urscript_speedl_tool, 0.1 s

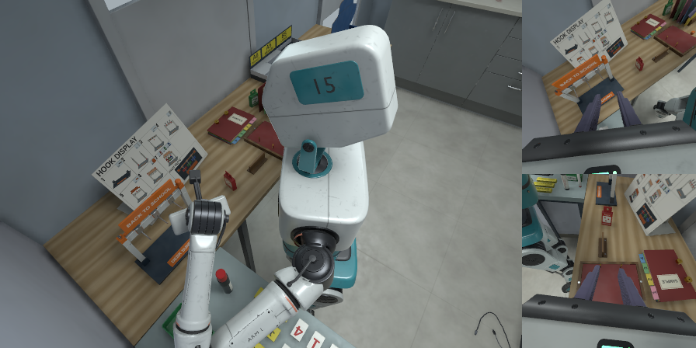R 36 858 976, -47 74 -48, -71 1 71, 44. L -214 670 386, -34 79 51, 89 10 44, 38. Base. Camera 1012, -4 79 61, 100 5 0

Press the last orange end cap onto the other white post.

speedl(in_tool([-0.203, 0.010, -0.103, 0.05, 0.07, -0.08]), a=5) # right
rq_move(168) # right
speedl(in_tool([0.000, 0.000, 0.000, 0.00, 0.00, 0.00]), a=5) # left
rq_move(179) # left
set_base([0.000, 0.000, 0.00])
